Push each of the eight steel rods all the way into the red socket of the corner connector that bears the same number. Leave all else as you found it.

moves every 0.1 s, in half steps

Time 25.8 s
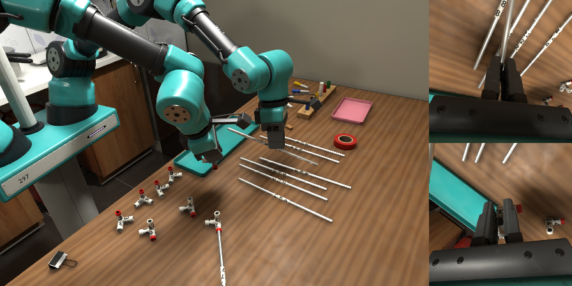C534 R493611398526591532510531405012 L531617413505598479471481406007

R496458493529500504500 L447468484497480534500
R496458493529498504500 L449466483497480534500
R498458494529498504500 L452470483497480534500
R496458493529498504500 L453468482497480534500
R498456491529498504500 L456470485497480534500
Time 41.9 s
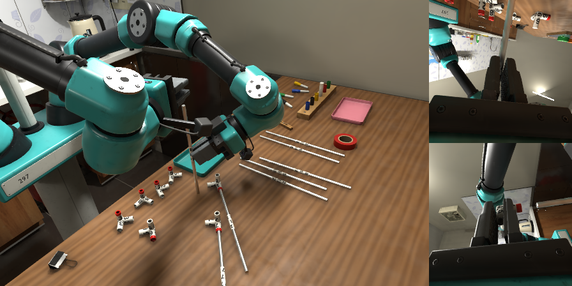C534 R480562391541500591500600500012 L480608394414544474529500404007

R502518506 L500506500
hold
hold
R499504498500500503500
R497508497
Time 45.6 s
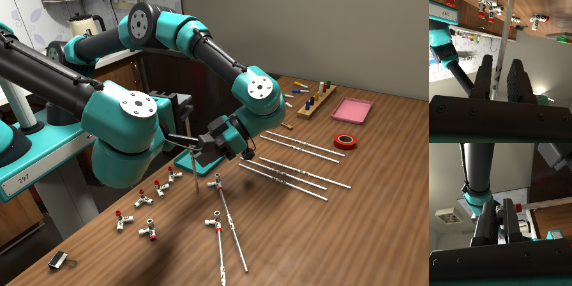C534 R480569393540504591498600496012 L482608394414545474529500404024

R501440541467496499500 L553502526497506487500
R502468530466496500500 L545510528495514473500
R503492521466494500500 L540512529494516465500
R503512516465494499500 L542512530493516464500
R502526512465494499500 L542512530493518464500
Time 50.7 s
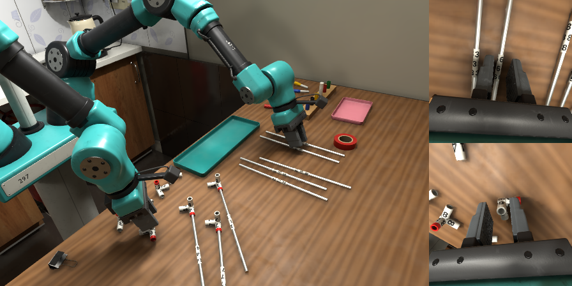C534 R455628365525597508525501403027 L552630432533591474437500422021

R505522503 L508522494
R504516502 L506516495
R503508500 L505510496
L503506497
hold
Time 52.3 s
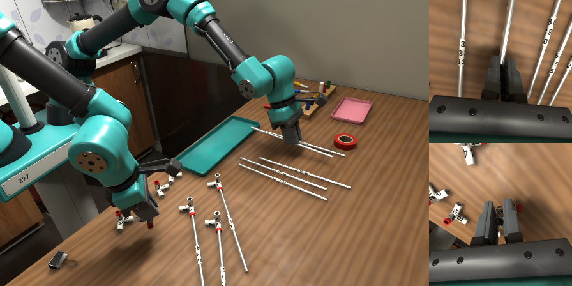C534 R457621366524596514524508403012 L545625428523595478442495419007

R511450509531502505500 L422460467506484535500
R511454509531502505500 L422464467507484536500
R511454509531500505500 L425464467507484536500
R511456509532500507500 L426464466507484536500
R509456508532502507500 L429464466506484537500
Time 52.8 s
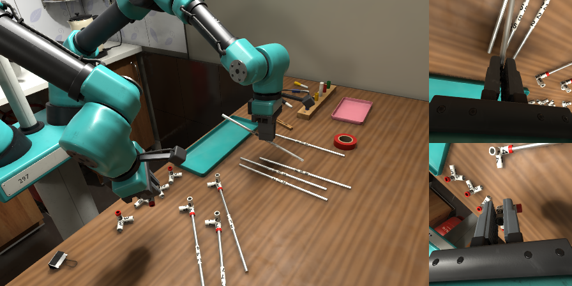C534 R460608369519590540521536409012 L524615420496599485459484410007

R509456508531502505500 L432466466506484537500
R511452509531502505500 L433466465507484536500
R511454509531502505500 L436468465507484536500
R509454508531502505500 L437470467507484536500
R510454505531502505500 L440470467507484536500
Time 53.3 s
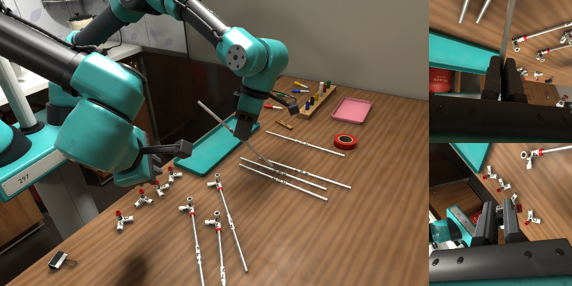C534 R462596371516576563516561422012 L507607411466593488479480404007

R511454507531502505500 L442472466506482537500
R511454507531502505500 L443474467506482537500
R509454508531502505500 L446474467506484535500
R508454506531502505500 L449476467506484535500
R511454507531502505500 L450480469506484537500
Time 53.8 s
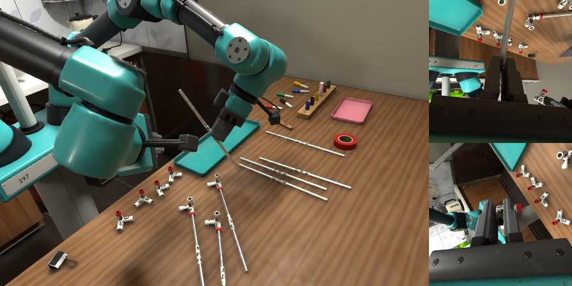C534 R465583373514556581511581442012 L492600402440579486500482402007

R511454507531502505500 L451482471506484537500
R510454505529502504500 L453484472506484535500
R510454505529502504500 L453486472507484536500
R510454505531502505500 L453486472507484536500
R511452507531502505500 L455490472506484535500
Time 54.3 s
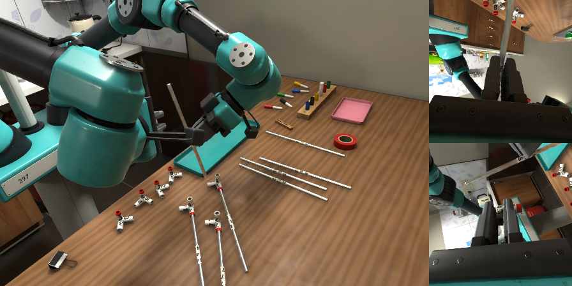C534 R468570374514532594506594467012 L479596394420557479520492402007

R511452507531502505500 L459504477503486531500
R512456511531502505500 L467520483505488527500
R512466524531504505500 L481536490503492516500
R514478538528502505500 L495546497
R513496549522502505500 L501550502
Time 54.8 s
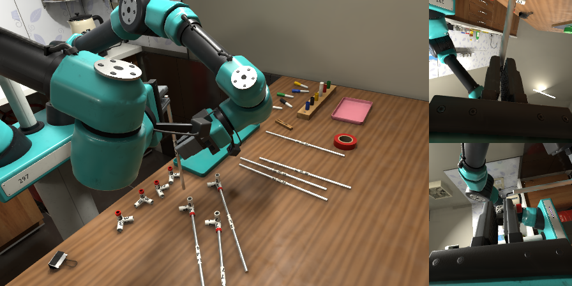C534 R471560380515506599501600494012 L472602390413542473529499404007

R511514553515502503500 L501548502
R506524537 L500526500
R503526516
R501518504500500500500 L500502500500500500500
hold
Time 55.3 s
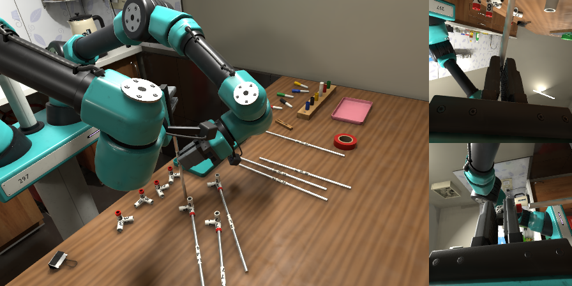C534 R473565388516499599500600501012 L472608390413542473529499404007

hold
hold
R502502499498500501500
R503506500498500504500
R501508502
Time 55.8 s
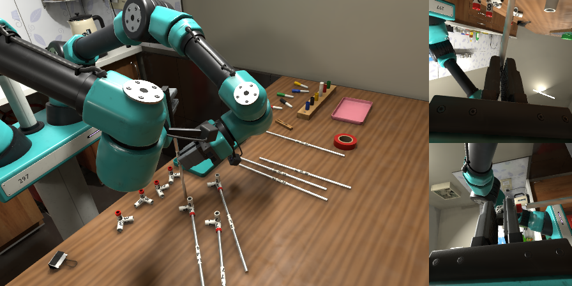C534 R473566388516501599498600500012 L472608390413542473529499404007

R501506502
R500506500
R500508500
R500508500
R500508500
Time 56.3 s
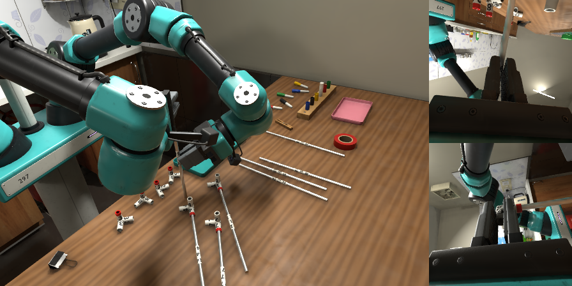C534 R473567388516500599498600500012 L472608390413542473529499404007

hold
hold
hold
R500512500497500500500
R498522501
R500524503494500500500
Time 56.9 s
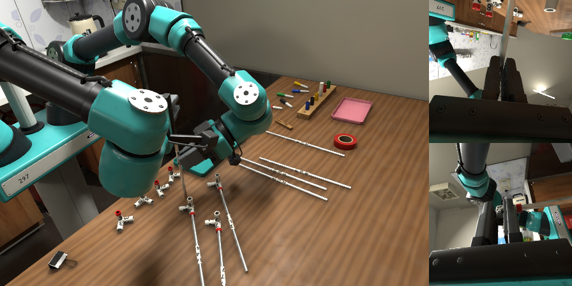C534 R473570388516501599498600499012 L472608390413542473529499404007

R501520504492500499500
R501518504490500501500
R500516503491500502500
R500514503491500502500
R500512503490500501500
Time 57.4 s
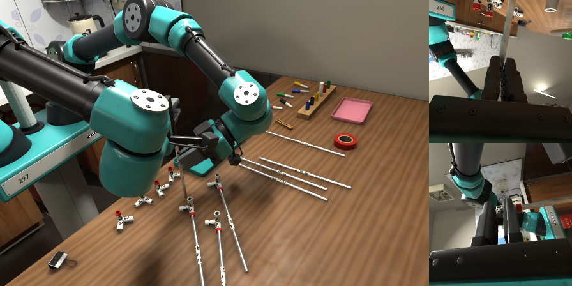C534 R473571389516505599498600495012 L472608390413542473529499404007

R500514503493500501500
R500516503498500501500
hold
R500516503
hold
hold
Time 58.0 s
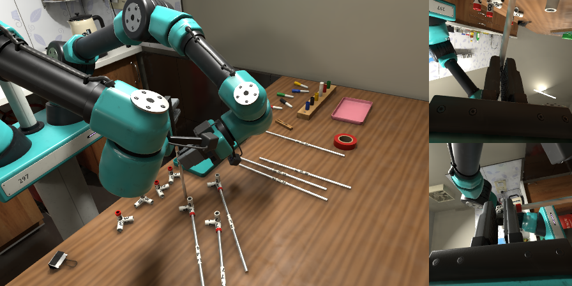C534 R473571389516505599498600495012 L472608391413542473529499404007

R500508500501498502500
R500504497507498502500 L499502496501500502517
R500502497506500500500
hold
R500502500500500500500 L500500500
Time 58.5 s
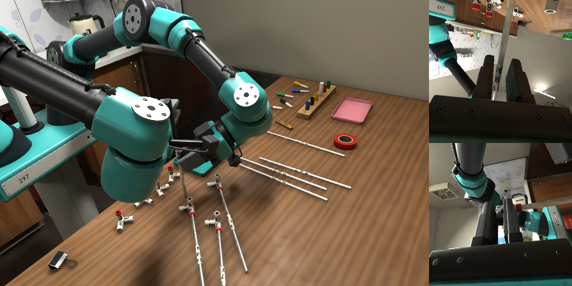C534 R473572388516501599498600499012 L472609390413541474528499404024

R498496504497500500500 L505500503
R496466520487498498500 L529498509
R490436535475498495500 L551496517500500497516
R486442533469498495500 L557500527497506484500
R486468520466498494500 L553508534495512473500
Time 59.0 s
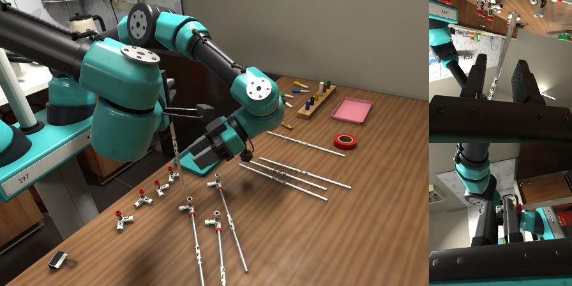C534 R471562394515516598501599484012 L481608394415545475527497404040

R486496512465496493500 L550512537494516465500
R487514506465496493500 L550512537494516465500
R484526500466498494500 L551512538494516465500
R485532497464498494500 L552512540494516463500
R483538496464498494500 L551510538494516463500
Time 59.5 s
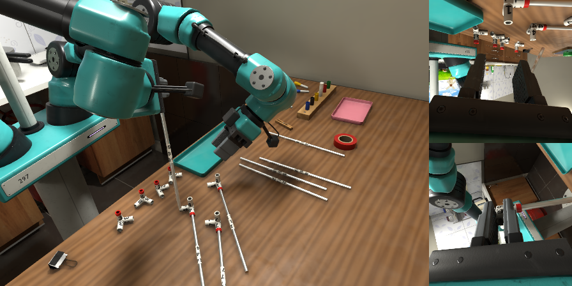C534 R467566395514546588507588453012 L495612404430569483510486402040

R485540495465498493500 L551510535494516465500
R485546492465498493500 L552510537494516465500
R487550488465498496500 L552510537494516465500
R486554483465498496500 L552510537494516463500
R486558480464496494500 L554508536494516463500
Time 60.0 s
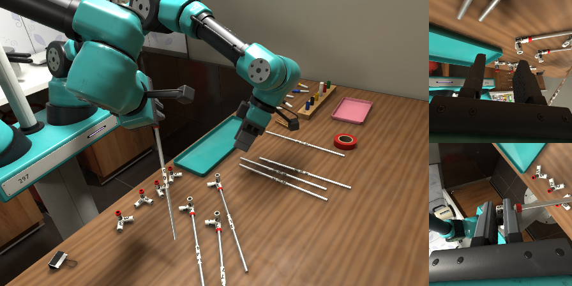C534 R464577393516569571513570430012 L508614413451586487492480402040

R486562475465498493500 L553508534494516465500
R487568472465498493500 L554508536494516465500
R487570466464498494500 L554508536494516465500
R489572462464498494500 L554508536493516464500
R489576457464498494500 L554508536493516464500
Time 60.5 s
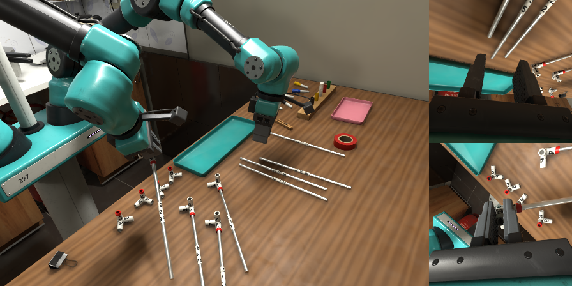C534 R460595385519587546519542411012 L523616422479597487470481406040

R488576452464498494500 L553506534494516465500
R489580447464498494500 L554508536494516463500
R492578444466500494500 L551506533494516465500
R493576446469500495500 L548508532494514468500
R494572450472500495500 L547508531494514468500
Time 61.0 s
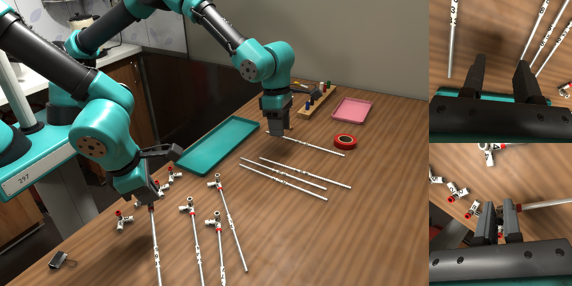C534 R457618370523596515523509403012 L538619433511598481450489414040

R496564467480500496500 L547510531494514468500
R497560484 L551514533494514465500
R499544496 L550516534495512473500
R499526496498500501515 L546520532496508483500
R500510497 L532516522498504491500
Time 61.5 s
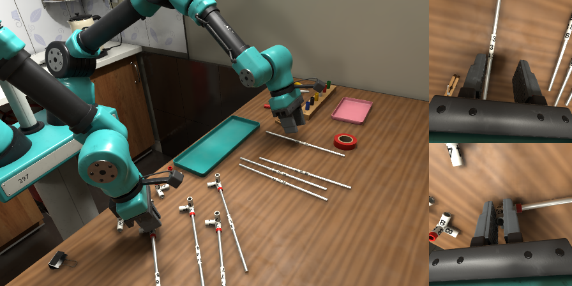C534 R457631366525597507524501403014 L551623441532591474439499421040

L513506510
hold
L500500500
hold
hold
L512520490500500500481
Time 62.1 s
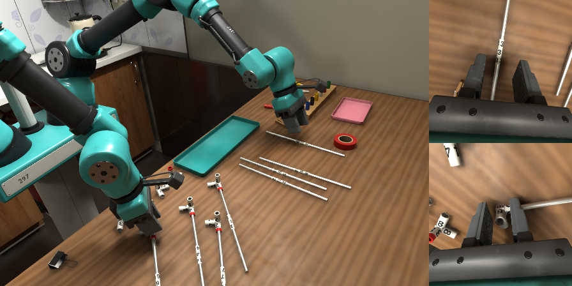C534 R457632365525597506524500403027 L554624442533591474438500421040

L524538479
R500502500 L521540482
L515524490500500497500
L510520494
L508520494
